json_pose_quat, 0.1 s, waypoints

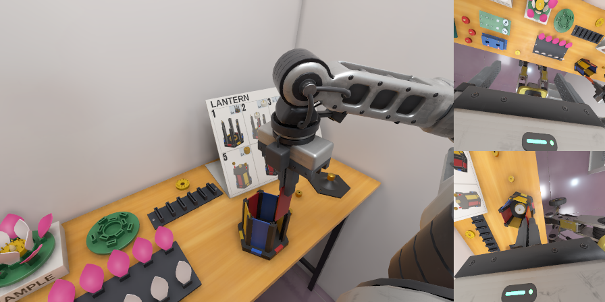R 269 -333 200, -1 -12 -99, -100 3 0, 2. L 400 140 469, 0 0 -100, 0 -100 0, 110. Base. Camera 109 -56 481, 65 -52 -55, -63 -78 0
{"right": {"position": [0.269, -0.333, 0.200], "rotation": [0.043, 0.697, -0.715, 0.040], "gripper": 0.002}, "left": {"position": [0.400, 0.140, 0.469], "rotation": [0.001, 1.000, 0.000, 0.000], "gripper": 0.110}, "base": [0.000, 0.000, 0.000]}

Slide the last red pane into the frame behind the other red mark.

{"right": {"position": [0.269, -0.333, 0.197], "rotation": [0.043, 0.700, -0.712, 0.042], "gripper": 0.000}}
